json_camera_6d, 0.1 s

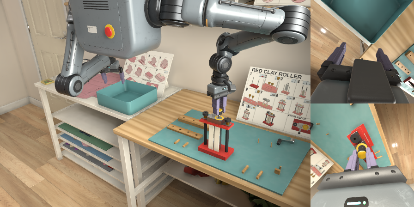R 271 28 1200, 7 90 43, -87 27 -42, 25. L -233 -130 1612, 13 76 64, 98 1 -21, 94. Base. Camera 783, -7 -90 -43
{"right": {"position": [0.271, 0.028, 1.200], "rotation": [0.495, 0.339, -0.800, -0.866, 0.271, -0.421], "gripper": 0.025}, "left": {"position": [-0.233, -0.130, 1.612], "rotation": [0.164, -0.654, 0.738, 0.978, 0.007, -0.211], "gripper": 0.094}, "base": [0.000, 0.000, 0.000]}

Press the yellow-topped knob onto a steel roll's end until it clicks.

{"right": {"position": [0.271, 0.028, 1.200], "rotation": [0.495, 0.340, -0.800, -0.866, 0.271, -0.421], "gripper": 0.000}, "left": {"position": [-0.233, -0.130, 1.612], "rotation": [0.163, -0.654, 0.738, 0.978, 0.007, -0.210], "gripper": 0.094}, "base": [0.000, 0.000, 0.000]}
